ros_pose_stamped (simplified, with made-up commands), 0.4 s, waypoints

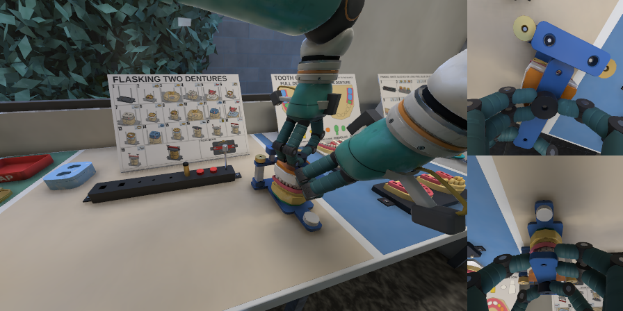R 412 -151 896, 51 13 -85, -26 97 -1, 25, tips 0 -23 130, 12 18 130, -12 19 130. L 478 -133 909, -1 -1 -100, 60 -80 0, 20, tips 0 20 128, 12 -17 130, -12 -17 130. Base. Head 0 28. Camera 199 0 1069, 88 0 -47, 0 -100 0
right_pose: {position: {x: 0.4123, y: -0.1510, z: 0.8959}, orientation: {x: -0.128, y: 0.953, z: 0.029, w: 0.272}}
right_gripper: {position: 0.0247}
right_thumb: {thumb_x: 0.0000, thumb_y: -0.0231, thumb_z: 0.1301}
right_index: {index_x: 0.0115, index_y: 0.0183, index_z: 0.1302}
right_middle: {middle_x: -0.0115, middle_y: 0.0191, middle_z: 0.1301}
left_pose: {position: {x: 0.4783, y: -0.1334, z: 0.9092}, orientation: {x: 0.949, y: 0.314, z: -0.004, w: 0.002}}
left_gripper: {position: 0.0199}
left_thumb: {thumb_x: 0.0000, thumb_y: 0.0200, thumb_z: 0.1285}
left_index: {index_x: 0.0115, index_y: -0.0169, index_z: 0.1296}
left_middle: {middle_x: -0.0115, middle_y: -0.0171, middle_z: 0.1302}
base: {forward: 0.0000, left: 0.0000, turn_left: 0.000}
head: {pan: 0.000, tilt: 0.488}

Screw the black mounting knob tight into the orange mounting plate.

right_pose: {position: {x: 0.4126, y: -0.1509, z: 0.8960}, orientation: {x: -0.128, y: 0.953, z: 0.030, w: 0.272}}
right_gripper: {position: 0.0100}
right_thumb: {thumb_x: 0.0000, thumb_y: -0.0173, thumb_z: 0.1281}
right_index: {index_x: 0.0115, index_y: 0.0145, index_z: 0.1285}
right_middle: {middle_x: -0.0115, middle_y: 0.0129, middle_z: 0.1277}
left_pose: {position: {x: 0.4772, y: -0.1335, z: 0.9072}, orientation: {x: 0.988, y: -0.152, z: -0.001, w: 0.003}}
left_gripper: {position: 0.0050}
left_thumb: {thumb_x: 0.0000, thumb_y: 0.0082, thumb_z: 0.1230}
left_index: {index_x: 0.0115, index_y: -0.0068, index_z: 0.1257}
left_middle: {middle_x: -0.0115, middle_y: -0.0060, middle_z: 0.1258}
base: {forward: 0.0001, left: 0.0000, turn_left: 0.000}
